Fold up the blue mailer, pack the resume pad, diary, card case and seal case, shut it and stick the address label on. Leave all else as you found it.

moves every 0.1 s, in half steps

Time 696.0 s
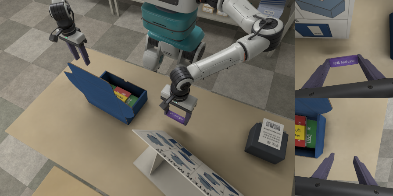C556 R401675420500600499415500552060e385602494 L513691350500600499416500554084e581609379

L461442516
L444456523
L425466530e436478489
L411478538e424478491
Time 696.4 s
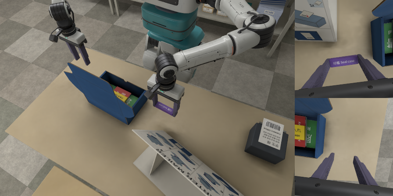C556 R401675420500600499415500552060e385602494 L499682355500600500415500553084e572604378

L407488540500498500500
L409496539
L407500540
L402500541
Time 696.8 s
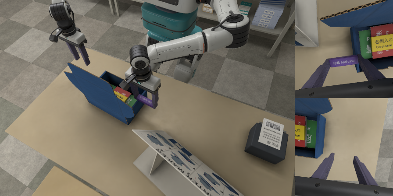C556 R401675420500600499415500552060e385602494 L481681363501600500415501552084e554603377

L402500543
L404500543499498502500
L407500540
L409500537
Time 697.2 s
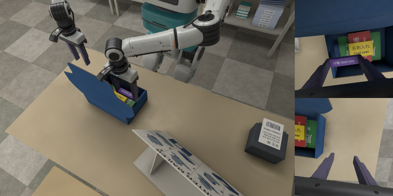C556 R401675420500600499415500552060e385602494 L457681374501600500414500552084e534604381

L409500537
L416500535
L450500523
L483500507
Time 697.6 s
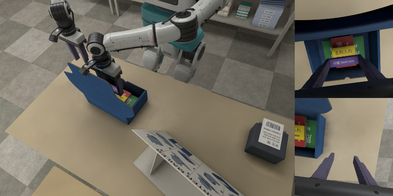C556 R401675420500600499415500552060e385602494 L443681380500600500414501552084e517606389

L499500498501498502500
hold
L500506500
L500530500
